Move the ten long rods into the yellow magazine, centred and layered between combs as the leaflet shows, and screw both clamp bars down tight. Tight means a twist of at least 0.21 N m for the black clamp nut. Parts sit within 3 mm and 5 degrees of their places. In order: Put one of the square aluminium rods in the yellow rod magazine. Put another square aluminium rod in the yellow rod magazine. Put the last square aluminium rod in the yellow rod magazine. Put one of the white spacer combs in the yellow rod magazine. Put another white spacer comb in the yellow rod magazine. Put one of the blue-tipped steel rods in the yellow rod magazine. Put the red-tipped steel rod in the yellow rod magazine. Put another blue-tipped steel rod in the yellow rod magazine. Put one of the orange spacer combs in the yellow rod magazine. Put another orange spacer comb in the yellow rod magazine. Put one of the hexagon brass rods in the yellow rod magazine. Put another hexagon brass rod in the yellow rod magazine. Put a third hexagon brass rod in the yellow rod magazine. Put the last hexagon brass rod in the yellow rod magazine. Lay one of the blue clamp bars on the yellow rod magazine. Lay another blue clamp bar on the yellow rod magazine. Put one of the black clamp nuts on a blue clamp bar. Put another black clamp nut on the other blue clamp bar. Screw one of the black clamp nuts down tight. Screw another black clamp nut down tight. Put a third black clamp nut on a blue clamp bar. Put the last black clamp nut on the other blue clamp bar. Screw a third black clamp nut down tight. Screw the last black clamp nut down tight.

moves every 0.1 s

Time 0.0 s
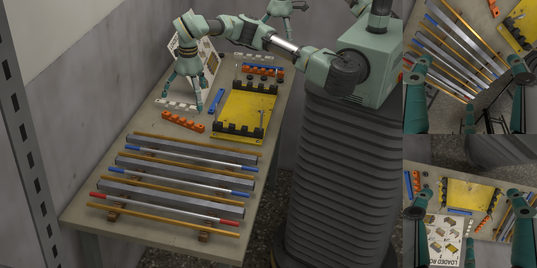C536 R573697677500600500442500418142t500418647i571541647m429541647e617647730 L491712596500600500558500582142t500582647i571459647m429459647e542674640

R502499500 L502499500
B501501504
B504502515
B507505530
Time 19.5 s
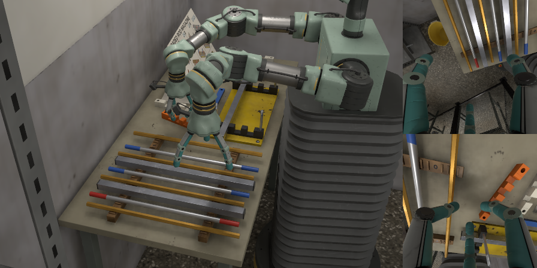C536 R479756634501600500557500582047t500469646i527516647m473515647e533682678 L504712515500600500508500600142t500582647i571459647m429459647e526674577

B495513555
B494515564
B493516569
B493515567
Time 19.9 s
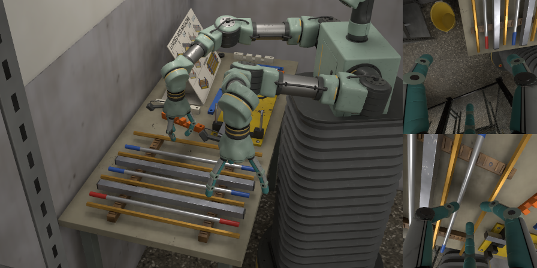C536 R481756600501600500541499591047t500469646i527516647m473515647e525682654 L526712487500600500490500600142t500582647i571459647m429459647e536674553

R502498502 B494513559
B496511547
B497508532
B499503514
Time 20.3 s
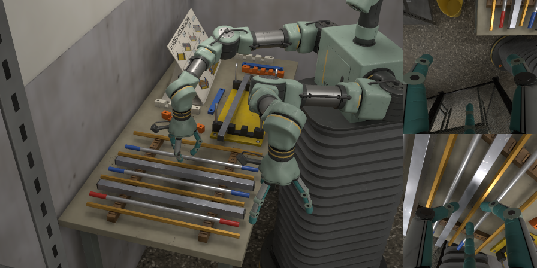C536 R486756574500600501528499596047t500469646i527516647m473515647e522682633 L547712468500600500476500597142t500582647i571459647m429459647e547674536

hold
hold
hold
hold
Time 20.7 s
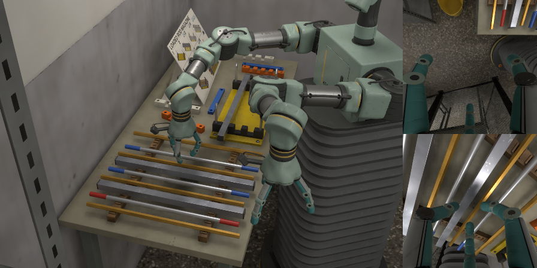C536 R485756574501600500528500596047t500469646i527516647m473515647e522682633 L547712469500600500476500597142t500582647i571459647m429459647e547674536

hold
hold
hold
hold
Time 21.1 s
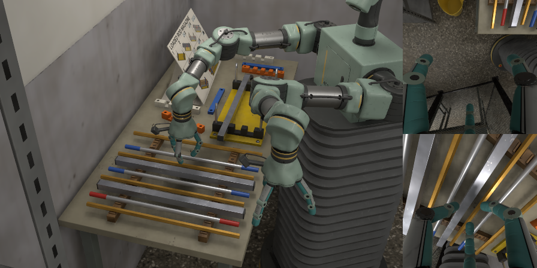C536 R486756573501600501527499596047t500469646i527516647m473515647e522682633 L548712468500600500476500597142t500582647i571459647m429459647e547674535

hold
hold
hold
R501504503
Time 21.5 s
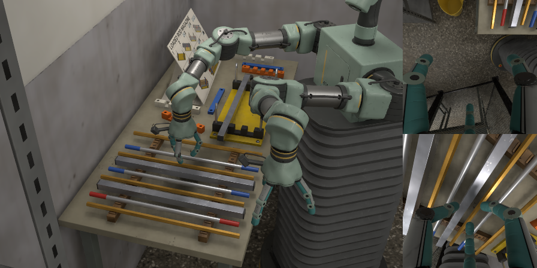C536 R486756573501600500528499596047t500469646i527516647m473515647e522682633 L547712468500600500476500597142t500582647i571459647m429459647e547674535

R501510504500501501500
R501514504
R502514503
R501510502
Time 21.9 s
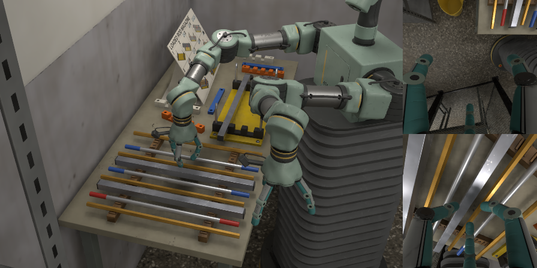C536 R486761574500600501528499596047t500469646i527516647m473515647e521685633 L547712468500600500476500597142t500582647i571459647m429459647e547674535

R501506501
R501502501
hold
hold
hold
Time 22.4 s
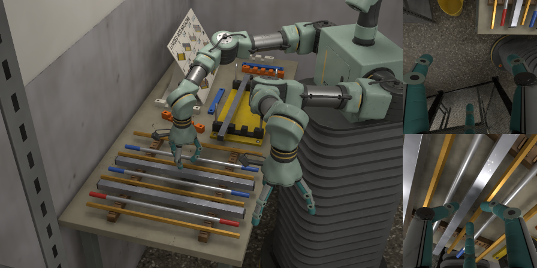C536 R486763574500600501528500596047t500469646i527516647m473515647e521686633 L547712468500600500476500597142t500582647i571459647m429459647e547674535

R502509501499500500500
R502519501
R502526502
R501524501
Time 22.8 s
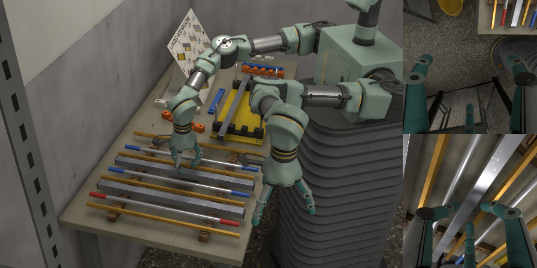C536 R486770574500600500528500596047t500469646i527516647m473515647e522690633 L547712468500600500476500597142t500582647i571459647m429459647e547674535

R501518501
R501511501
hold
hold
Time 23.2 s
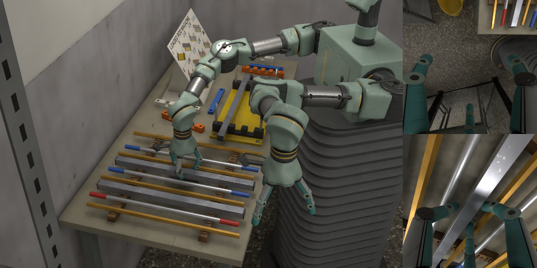C536 R486774574500600500528500596047t500469646i527516647m473515647e522694632 L547712468500600500476500597142t500582647i571459647m429459647e547674535

hold
Rt500504500i496498500m504498500
hold
Rt500504500i496498500m504498500
Rt500504500i496498500m504498500
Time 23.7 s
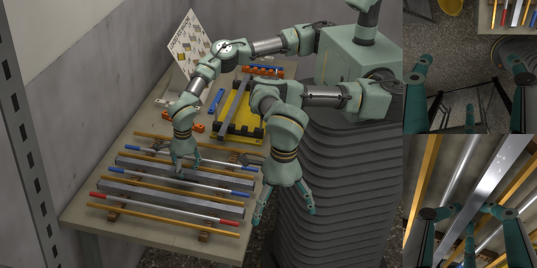C536 R486774574500600500528500596038t500473646i523514647m477513647e522694632 L547712468500600500476500597142t500582647i571459647m429459647e547674535

Rt500504500i496498500m504498500
Rt500499500i496497500m504498500
Rt500499500i496497500m500499500
Ri498498500m499500500
R502499501t500513496i487492494m513492494
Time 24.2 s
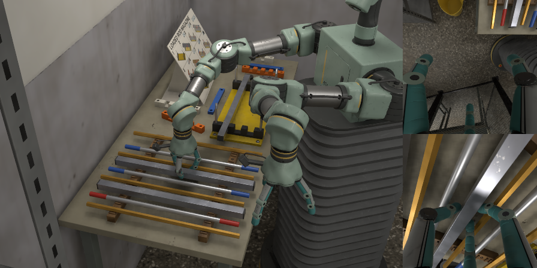C536 R486774574500600500528500596034t500473647i519512647m479512647e522694632 L547712468500600500476500597142t500582647i571459647m429459647e547674535

Rt500524490i475485484m527484484
Rt500531483i468480474m533480475
Ri477481480m523481481
R502492501t500531483i480482482m520482482
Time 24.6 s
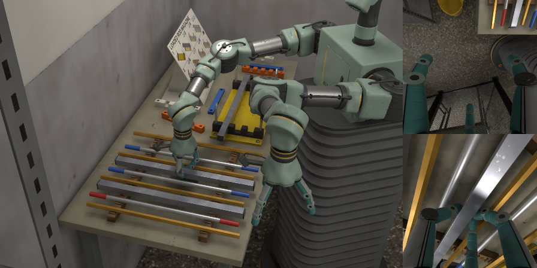C536 R486774574500600500528500596016t500475646i506510641m494510641e522694632 L547712468500600500476500597142t500582647i571459647m429459647e547674535

R502481501
R504468501500496500500
R509459501500490500500
R514459501500484500500
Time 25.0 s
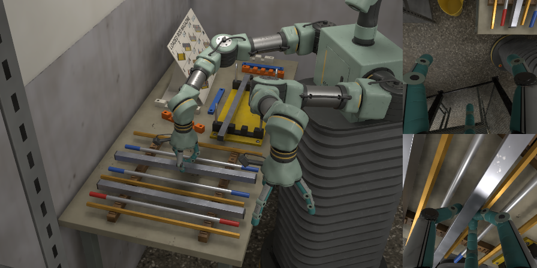C536 R487766574500600500523500597016t500476646i505511641m494510641e521688634 L547712468500600500476500597142t500582647i571459647m429459647e547674535

R518465501499481500500
R519473501499479500500
R519478501500479500500
R519479501500479500500
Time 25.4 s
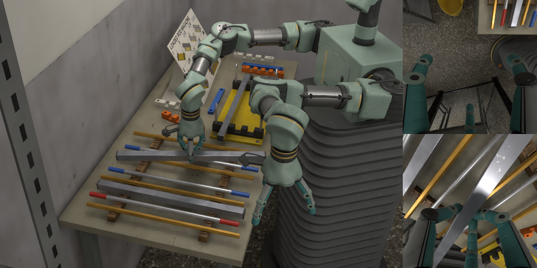C536 R493755574500600499498501600016t500476646i505510641m494511641e521679638 L547712468500600500476500597142t500582647i571459647m429459647e547674535

R520479501500479500500
R519478501500479500500
R519479501500479500500
R519479500500479499500
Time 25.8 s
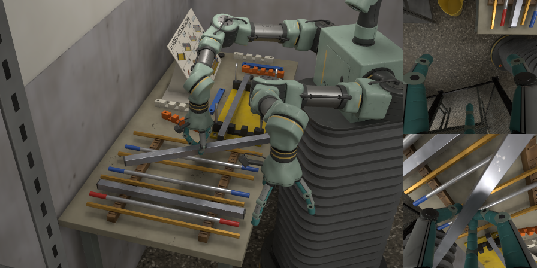C536 R500748574500600499471501596016t500476646i505510641m494511641e521673640 L547712468500600500476500597142t500582647i571459647m429459647e547674535

R519479500500479499500
R519478500500479500500
R519478501500479500500
R519479501500479500500
